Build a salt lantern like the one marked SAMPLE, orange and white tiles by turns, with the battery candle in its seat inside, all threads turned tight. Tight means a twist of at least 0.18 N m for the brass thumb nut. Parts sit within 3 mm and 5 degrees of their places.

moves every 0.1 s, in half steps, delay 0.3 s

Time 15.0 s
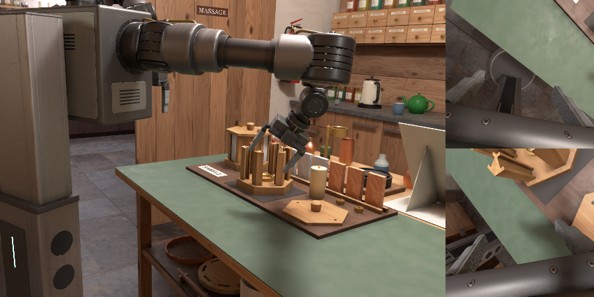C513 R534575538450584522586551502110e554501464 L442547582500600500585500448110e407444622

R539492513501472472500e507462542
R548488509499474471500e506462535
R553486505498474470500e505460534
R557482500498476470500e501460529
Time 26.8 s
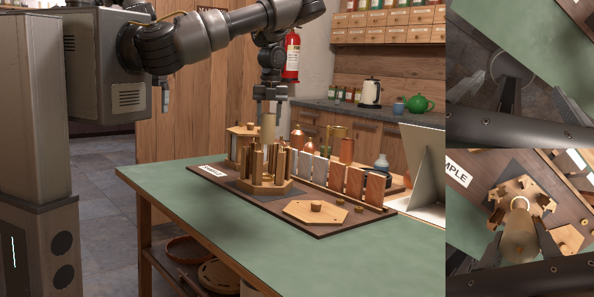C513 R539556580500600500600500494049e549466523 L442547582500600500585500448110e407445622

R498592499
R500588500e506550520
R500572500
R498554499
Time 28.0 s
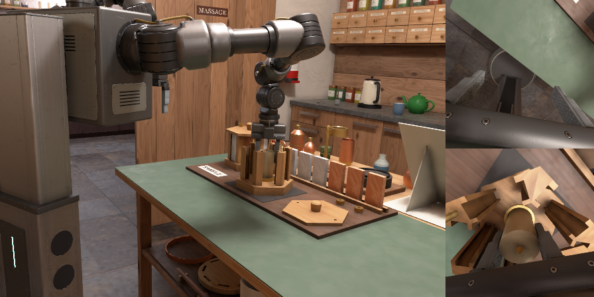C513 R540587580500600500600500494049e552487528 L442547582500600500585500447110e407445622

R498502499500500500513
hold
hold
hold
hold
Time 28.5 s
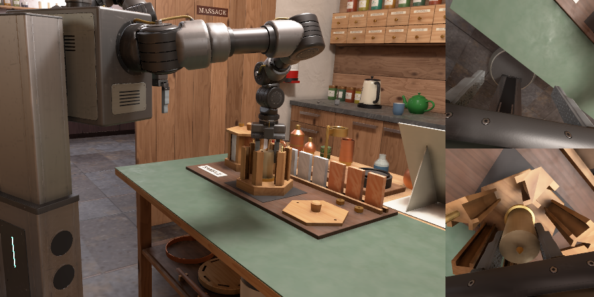C513 R540587580500600500600500494053e552487529 L442547582500600500585500448110e407445622

hold
R500484500
R500464500
R499432502
R502410501500498500500
R506406506500496500500
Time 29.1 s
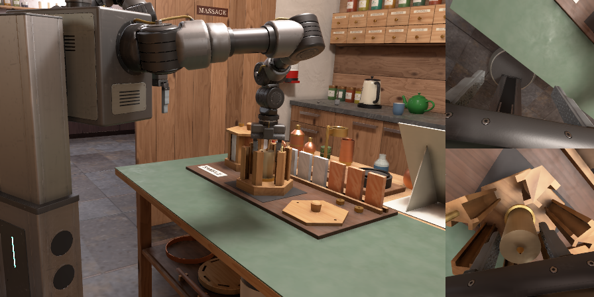C513 R539587580500600500600500494062e552487528 L442547582500600500585500448110e407445622

R513418517499492502468e487446501
R533438542497478501500
R553456569498466499500
R570482592500454500500
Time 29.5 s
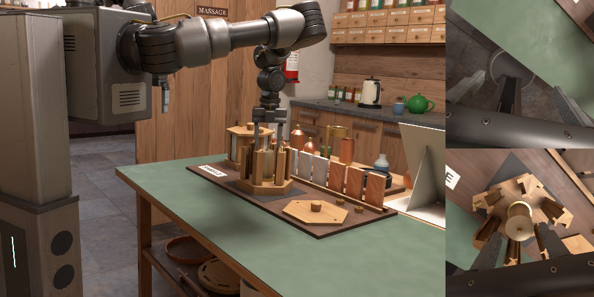C513 R540574580500600501600500495062e552478525 L442547582500600500585500448110e407445622

R578502604500448500500
R580522602501448498500
R575536595501452498500
R563552580501458498500
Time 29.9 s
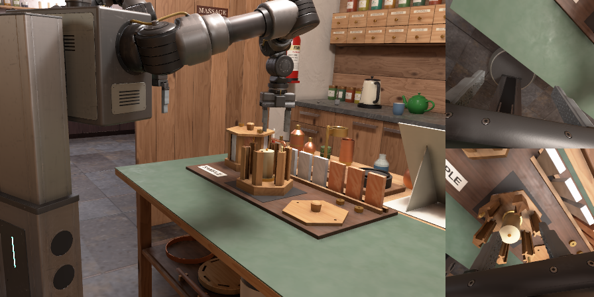C513 R549562592499600500599501516061e547473534 L442547582500600500585500448110e407445622

R551562565502466497500
R533558542502478497500
R516544520
R505526503
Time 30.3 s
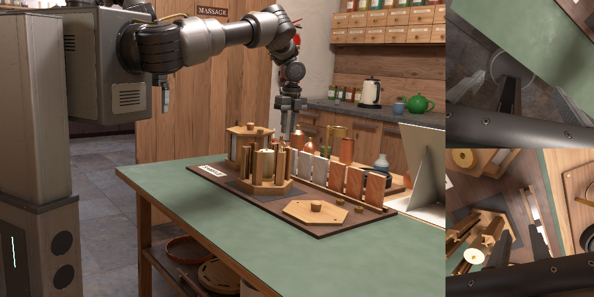C513 R563568610498600499589502547030e534482557 L442547582500600500585500448110e407445622

R501512498501500498500
hold
hold
R502518501
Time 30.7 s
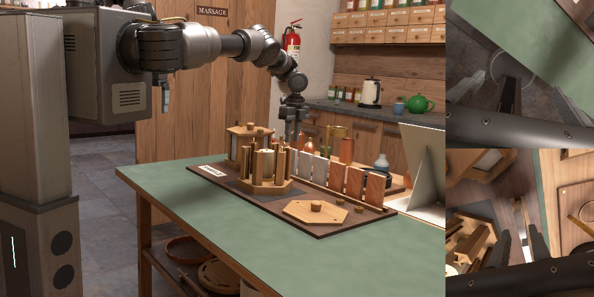C513 R567576616499600500583501555030e527493566 L442547582500600500585500447110e407445622

R502536501500502500500
R501556498
R500560500
R500552500
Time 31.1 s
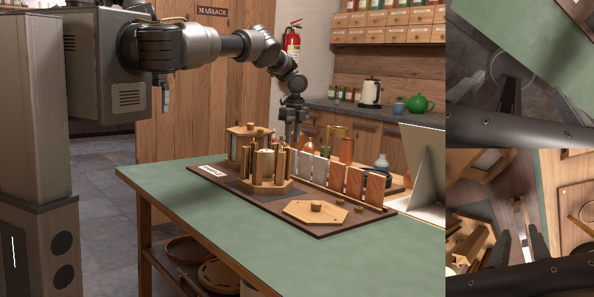C513 R567578616500600500583500555030e528494566 L442547582500600500585500448110e407445622

R499536502501500498470
R500520500
R500510500500500500500
R501504498
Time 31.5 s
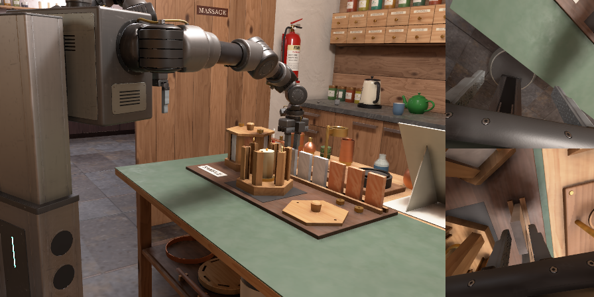C513 R567589616500600500584500555030e526503567 L442547582500600500585500448110e407445622

hold
hold
hold
hold
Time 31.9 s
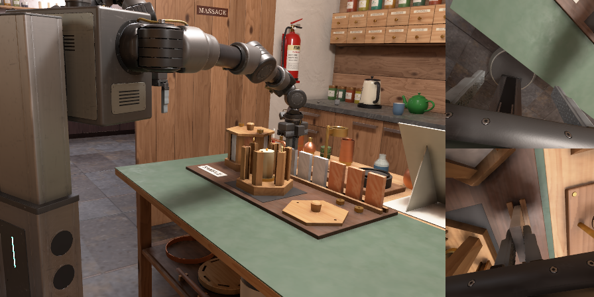C513 R567591616500600500584500555014e525505568 L442547582500600500585500448110e407445622

R501488498
R501470498
R500436500
R495412497500498500500
R481394488500482500500
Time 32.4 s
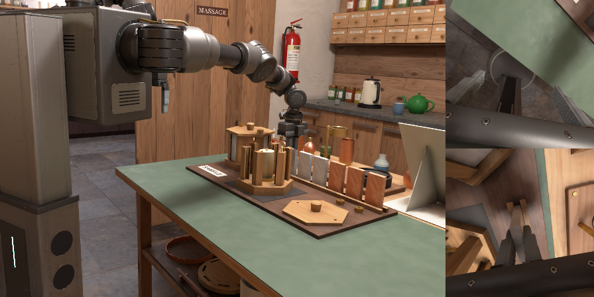C513 R567590616500600500584500555014e525504567 L442547582500600500585500448110e407445622

R464394475500464500500e541398446
R446396461500444500500e549388422
R433400453499432502500
R424406445499422502500
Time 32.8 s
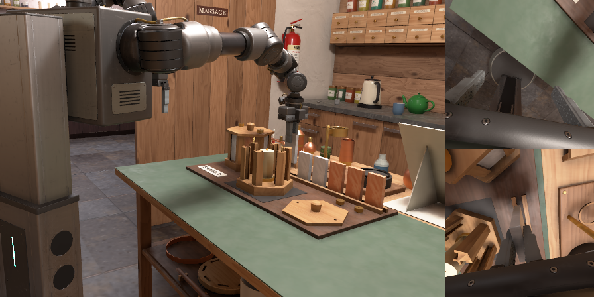C513 R565574614500600500580500560014e529491564 L442547582500600500585500447110e407445622

R418414443499418502500
R419428444499418502500
R425446450499424502500
R445478460499442502500
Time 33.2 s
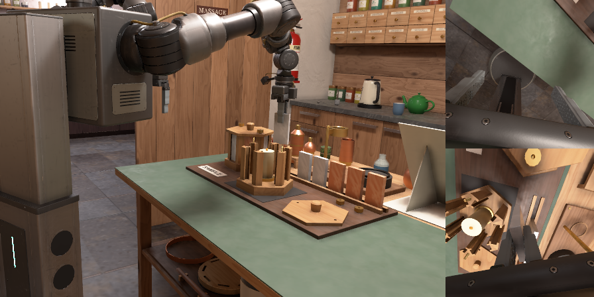C513 R555557607500600500551500586014e537470549 L442547582500600500585500448110e407445622

R462506474499460502500
R482526487499480502500
R493530496
R498522499
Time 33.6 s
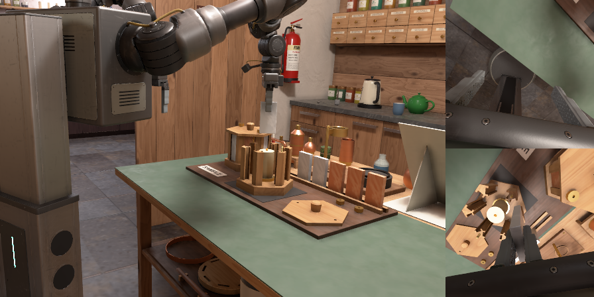C513 R541546597500600501504499600014e540459537 L442547582500600500585500448110e407445622

hold
hold
hold
hold
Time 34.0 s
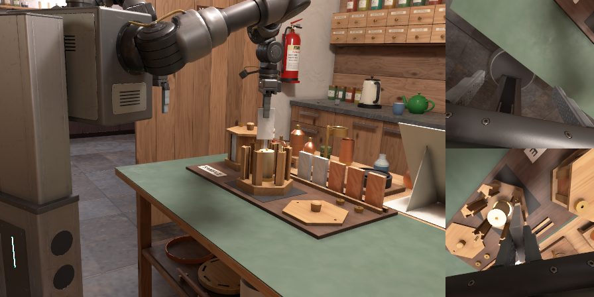C513 R539552595500600500495500600014e541461537 L442547582500600500585500448110e407445622

R499506502
R499512502
R497516501
R498512499
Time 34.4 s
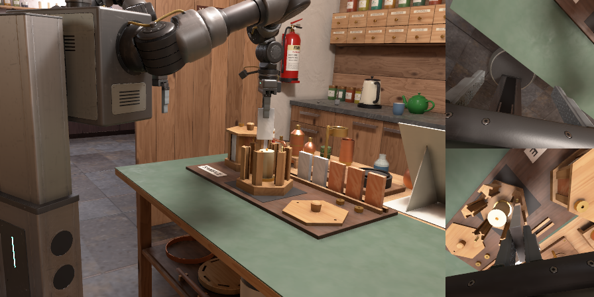C513 R539552595500600500495500600014e541461537 L442547582500600500585500448110e407445622

R498512499
R500516500
R500526500e508526505
R500536500
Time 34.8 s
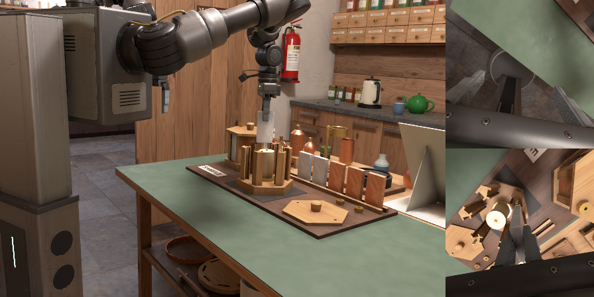C513 R538555595500600500495500600014e542463537 L442547582500600500585500448110e407445622

R500554500
R500572500
R498582499
R498580499
